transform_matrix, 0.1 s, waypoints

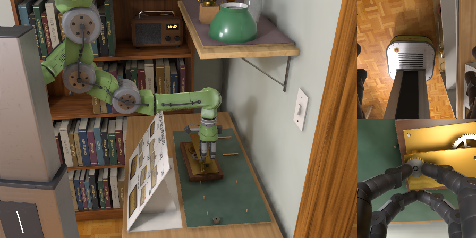R 226 -583 115, 0 0 -100, 98 18 0, 8, tips 18 -11 146, 18 13 146, -18 6 144, -18 -5 144. L 457 -41 259, 0 0 -100, 0 -100 0, 126, tips 18 74 147, 18 -74 147, -18 -74 147, -18 74 147. Base. Camera -1007 -614 983, 86 10 -50, 11 -99 0
right matrix: -0.182 0.983 -0.001 0.226 0.983 0.182 0.003 -0.583 0.003 0.000 -1.000 0.115; gripper: 0.008; thumb: 0.018 -0.011 0.146; index: 0.018 0.013 0.146; middle: -0.018 0.006 0.144; ring: -0.018 -0.005 0.144
left matrix: 1.000 0.000 -0.001 0.457 0.000 -1.000 -0.001 -0.041 -0.001 0.001 -1.000 0.259; gripper: 0.126; thumb: 0.018 0.074 0.147; index: 0.018 -0.074 0.147; middle: -0.018 -0.074 0.147; ring: -0.018 0.074 0.147
base: 0.000 0.000 0.000

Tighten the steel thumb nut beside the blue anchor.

right matrix: 0.230 0.973 -0.002 0.218 0.973 -0.230 0.001 -0.583 0.001 -0.002 -1.000 0.106; gripper: 0.000; thumb: 0.018 0.003 0.139; index: 0.018 -0.011 0.134; middle: -0.018 -0.010 0.135; ring: -0.018 0.011 0.135
left matrix: 1.000 0.000 -0.001 0.457 0.000 -1.000 0.001 -0.042 -0.001 -0.001 -1.000 0.259
